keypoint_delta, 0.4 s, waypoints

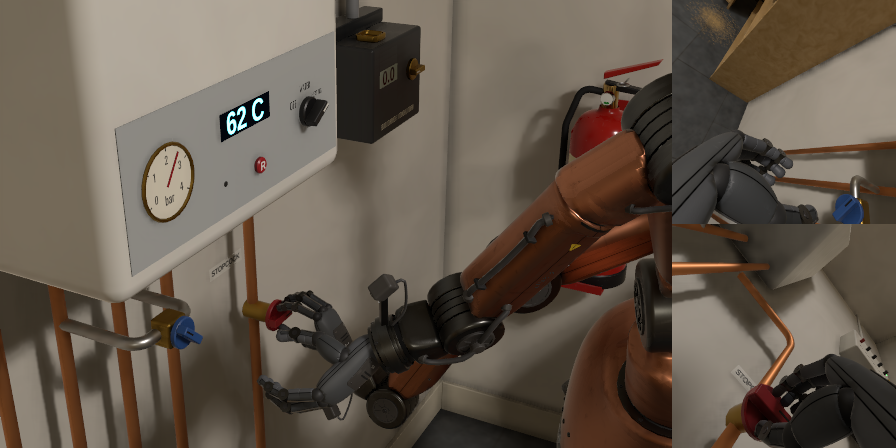R -93 784 1340, -88 0 48, 0 -100 1, 26, tips 13 20 105, 18 59 105, 3 59 105, -10 59 102. L -73 586 910, -88 -1 48, 33 -72 61, 40, tips 12 -13 105, 17 -66 106, 4 -66 105, -11 -66 102. Camera 1583, -1 42 91, 100 1 0

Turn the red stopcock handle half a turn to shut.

R500500500500489500500510500t500506500i500495500m500496500r500494500 L499500500499503498502496503t500501499i500500500m500500500r500501500
